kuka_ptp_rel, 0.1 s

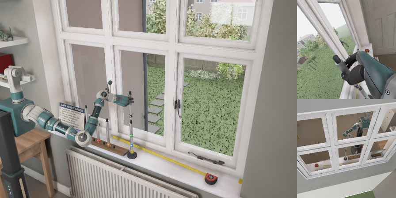R joints 27 62 12 104 22 -80 106, 566 -558 499, 88 0 -47, 0 -100 0, 18, tips 15 32 123, 24 65 125, 6 65 125, -10 43 56, -22 42 51. Torso joints 810. Base. Camera -851 -1555 1233, 79 47 -39, 51 -86 -1

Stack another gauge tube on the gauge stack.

GRIP(3.4)
